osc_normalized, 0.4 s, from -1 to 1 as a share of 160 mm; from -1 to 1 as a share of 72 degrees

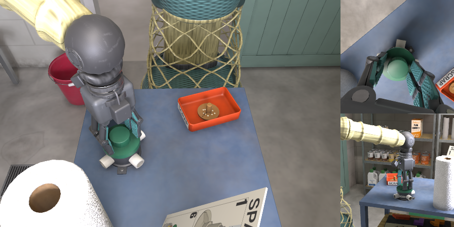R 738 -244 76, 0 0 -100, -61 79 0, 57. Camera 1082 -141 555, -64 1 -77, 3 100 0

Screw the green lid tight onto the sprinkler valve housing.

[0.001, 0.002, -0.001, 0.001, 0.001, -0.388, 0.95]
